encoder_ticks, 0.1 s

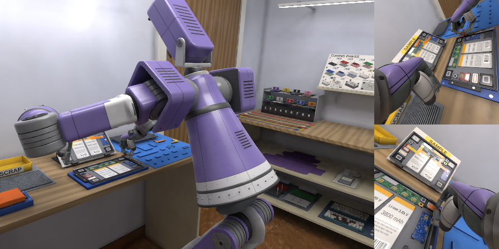R joints 106 21 -109 117 26 -86 109, 460 17 839, 10 3 -99, 99 -1 10, 2, tips 17 33 107, 18 57 108, 7 44 68, -10 41 60. L joints 61 76 -45 109 89 -49 -22, 468 294 877, 0 0 -100, -70 71 0, 0, tips 21 -44 80, 18 -48 125, 7 -43 74, -10 -40 66. Torso joints 413. Base. Camera -536 728 1316, 64 -72 -25, -74 -67 5
3248,2287,812,3383,2349,1072,3293,2,17,33,107,18,57,108,7,44,68,-10,41,60,2744,2910,1541,3285,3058,1488,1794,0,21,-44,80,18,-48,125,7,-43,74,-10,-40,66,413,0,0,2048

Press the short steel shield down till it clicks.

3231,2178,836,3269,2364,1069,3282,0,17,36,105,19,54,107,6,44,68,-10,41,60,2742,2909,1539,3282,3058,1490,1791,0,22,-44,80,17,-48,124,7,-43,74,-9,-41,66,415,0,0,2048
